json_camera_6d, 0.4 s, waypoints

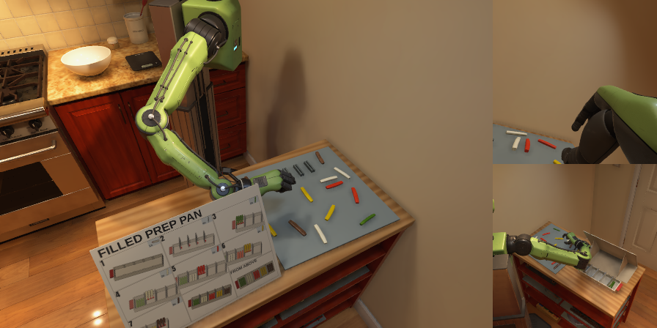R 131 68 923, 70 27 67, 69 -50 -52, 17, tips 15 25 124, 15 69 126, 6 44 74, -10 40 66. Base. Camera 830, -1 -72 -69
{"arm": {"position": [0.131, 0.068, 0.923], "rotation": [-0.195, -0.822, 0.536, 0.692, -0.502, -0.519], "gripper": 0.017, "thumb": [0.015, 0.025, 0.124], "index": [0.015, 0.069, 0.126], "middle": [0.006, 0.044, 0.074], "ring": [-0.010, 0.040, 0.066]}, "base": [0.000, 0.000, 0.000]}

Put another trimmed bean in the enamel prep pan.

{"arm": {"position": [0.218, 0.106, 0.870], "rotation": [0.256, -0.684, 0.683, 0.655, -0.397, -0.643], "gripper": 0.017, "thumb": [0.014, 0.025, 0.124], "index": [0.015, 0.069, 0.126], "middle": [0.006, 0.044, 0.075], "ring": [-0.010, 0.040, 0.065]}, "base": [0.000, 0.000, 0.000]}
